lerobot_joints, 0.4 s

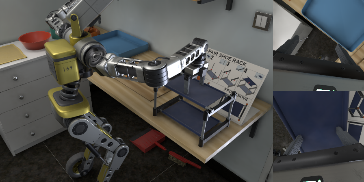R joints 125 73 -120 94 -80 93 -80, 417 -425 203, 0 0 -100, 99 17 0, 101. L joints 140 96 -113 94 74 -106 27, 342 594 261, 19 23 -96, 55 -83 -9, 110. Torso joints 349. Base. Camera -345 -1169 859, 43 72 -55, 85 -52 -1
{"right_j1.pos": 124.9, "right_j2.pos": 72.9, "right_j3.pos": -120.4, "right_j4.pos": 94.4, "right_j5.pos": -80.1, "right_j6.pos": 92.7, "right_j7.pos": -80.4, "right_grip.pos": 92, "left_j1.pos": 140.2, "left_j2.pos": 95.5, "left_j3.pos": -112.9, "left_j4.pos": 94.2, "left_j5.pos": 73.7, "left_j6.pos": -105.7, "left_j7.pos": 26.6, "left_grip.pos": 100, "t1.pos": 348.6, "forward.pos": 0.0, "left.pos": 0.0, "turn_left.pos": 0.0}

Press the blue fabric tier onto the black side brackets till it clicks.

{"right_j1.pos": 130.0, "right_j2.pos": 71.6, "right_j3.pos": -121.8, "right_j4.pos": 97.1, "right_j5.pos": -77.2, "right_j6.pos": 94.2, "right_j7.pos": -74.3, "right_grip.pos": 92, "left_j1.pos": 140.3, "left_j2.pos": 95.4, "left_j3.pos": -112.9, "left_j4.pos": 94.2, "left_j5.pos": 73.7, "left_j6.pos": -105.9, "left_j7.pos": 26.6, "left_grip.pos": 100, "t1.pos": 348.3, "forward.pos": 0.1, "left.pos": 0.1, "turn_left.pos": 0.0}
